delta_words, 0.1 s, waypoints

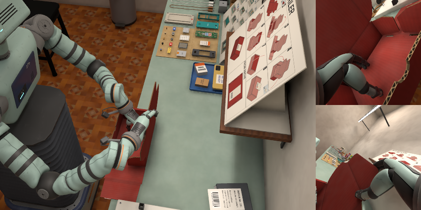R -37 899 678, 30 74 60, 47 -67 58, 55, tips 13 6 104, 17 73 105, 4 73 105. L -92 1120 793, 1 100 -4, -87 3 49, 66, tips 12 0 104, 17 -78 106, 3 -79 105. Base. Camera 1935, 0 76 64, 100 1 0

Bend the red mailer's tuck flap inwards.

R left 6 down 1 away 2 tipaway 1 ccw 7 tipright 11 open 1t500500500i500500500m500500500 L down 5 tipright 1 open 1t503501500i500500500m500500500 B500500500
